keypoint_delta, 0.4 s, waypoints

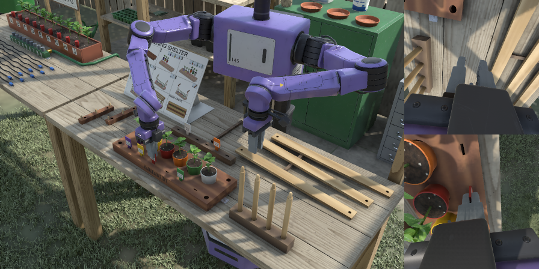R -185 923 1172, 0 100 0, -68 0 -74, 2. L 171 825 1079, 0 100 0, 67 0 74, 22. Base. Camera 1008, 0 58 81, 100 1 0

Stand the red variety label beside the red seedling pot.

R500504500497500496503500503 B500500500
